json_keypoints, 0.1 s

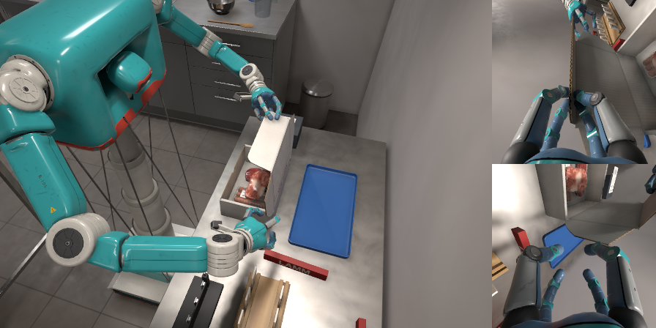R 565 -218 192, 26 79 -56, 69 25 68, 46, tips 0 -30 123, 29 0 123, 0 29 123, -29 0 123. L 502 118 266, 55 -83 -12, -73 -40 -56, 7, tips 0 8 124, 13 0 124, 0 -13 124, -9 0 124. Base. Camera 641 -674 915, -19 66 -73, 96 27 0
{"right": {"points": [533.8, -312.4, 258.2, 542.6, -225.8, 169.3, 588.0, -209.6, 213.7], "thumb": [0.0, -29.6, 123.4], "index": [29.3, 0.0, 123.3], "middle": [0.0, 29.3, 123.3], "ring": [-29.3, 0.0, 123.3]}, "left": {"points": [437.0, 217.5, 281.0, 492.6, 112.7, 258.7, 512.3, 123.4, 273.9], "thumb": [0.0, 7.8, 124.1], "index": [13.4, 0.0, 124.2], "middle": [0.0, -12.7, 123.9], "ring": [-9.5, 0.0, 123.8]}, "base": [0.0, 0.0, 0.000]}

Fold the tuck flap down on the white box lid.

{"right": {"points": [533.6, -312.3, 258.1, 542.4, -225.8, 169.2, 587.9, -209.6, 213.7], "index": [29.7, 0.0, 123.4], "middle": [0.0, 29.7, 123.4], "ring": [-29.7, 0.0, 123.4]}, "left": {"points": [443.4, 228.7, 304.8, 489.4, 121.3, 271.0, 521.9, 137.2, 288.8], "thumb": [0.0, 16.8, 123.1], "index": [19.4, 0.0, 122.2], "middle": [0.0, -20.7, 122.9], "ring": [-16.5, 0.0, 122.8]}, "base": [-0.1, 0.0, 0.000]}
